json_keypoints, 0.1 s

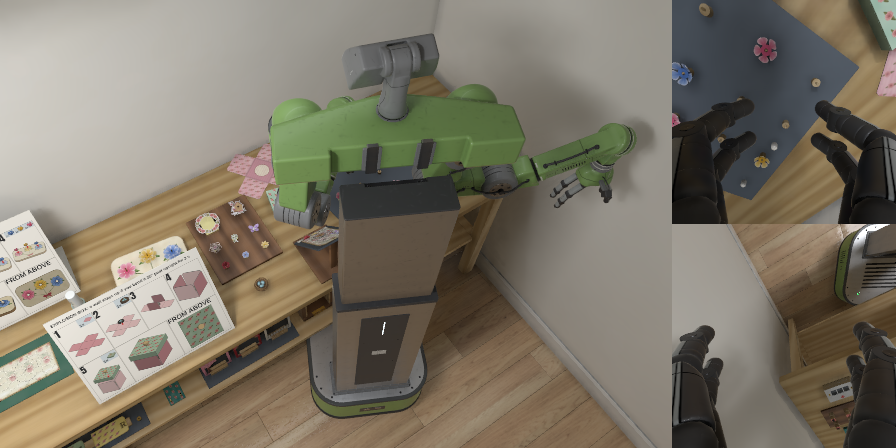R 79 -610 252, 0 0 -100, 0 100 0, 126, tips 18 -74 147, 18 74 147, -18 74 147, -18 -74 147. L 393 57 112, 0 1 -100, 46 89 1, 57, tips 18 37 146, 18 -36 146, -18 -37 147, -18 37 147. Base. Camera -792 218 1602, 54 -7 -84, -12 -99 0
{"right": {"points": [78.8, -609.1, 372.4, 78.9, -682.7, 252.8, 78.9, -536.6, 252.1], "thumb": [18.4, -73.8, 146.7], "index": [18.4, 73.7, 146.7], "middle": [-18.4, 73.7, 146.7], "ring": [-18.4, -73.7, 146.7]}, "left": {"points": [392.7, 55.5, 232.5, 410.4, 90.9, 112.9, 375.3, 22.8, 112.0], "thumb": [18.5, 36.6, 146.5], "index": [18.4, -36.0, 146.3], "middle": [-18.4, -36.6, 146.7], "ring": [-18.4, 36.8, 146.6]}, "base": [0.0, 0.0, 0.000]}

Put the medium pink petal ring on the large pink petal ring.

{"right": {"points": [78.8, -609.2, 372.4, 78.9, -682.7, 252.7, 78.9, -536.6, 252.0], "middle": [-18.4, 73.6, 146.7]}, "left": {"points": [376.8, 1.6, 221.0, 395.0, 35.3, 101.0, 358.1, -32.0, 101.0], "thumb": [18.5, 36.1, 146.5], "index": [18.4, -35.7, 146.4], "middle": [-18.4, -36.6, 146.8], "ring": [-18.4, 36.7, 146.6]}, "base": [-0.2, 0.0, 0.000]}
